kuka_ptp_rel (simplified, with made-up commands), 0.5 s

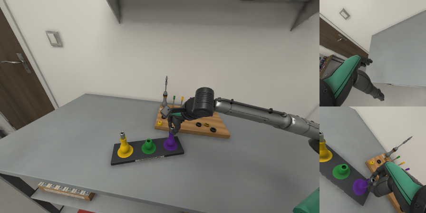R joints 85 76 -71 134 60 -76 60, 455 -222 112, 1 1 -100, 100 0 1, 7, tips 15 32 124, 16 62 126, 7 45 63, -10 43 56, -22 41 51. L joints 86 66 -39 106 74 -98 30, 507 329 287, 0 0 -100, -100 0 0, 96, tips 15 12 123, 21 -106 124, 4 -106 125, -13 -107 122, -28 -104 102. Torso joints 226. Base. Head -20 23. Camera 153 -32 437, 80 -32 -51, -35 -94 5

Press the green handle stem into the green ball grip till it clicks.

R: PTP_REL {A1 0.96, A2 0.27, A3 1.22, A4 -0.57, A5 2.06, A6 -0.81, A7 -1.35}
R: GRIP(15.8)
R: SET_thumb({thumb_x -0.2, thumb_y -6.6, thumb_z 0.1})
R: SET_index({index_x -1.2, index_y 7.4, index_z 0.4})
R: SET_middle({middle_x 0.0, middle_y -0.1, middle_z 6.0})
R: SET_ring({ring_x 0.1, ring_y -2.5, ring_z 8.1})
R: SET_little({little_x -0.1, little_y -2.0, little_z 5.8})
L: PTP_REL {A1 -0.07, A2 0.01, A3 -0.03, A4 0.03, A5 -0.02, A6 0.05, A7 0.03}
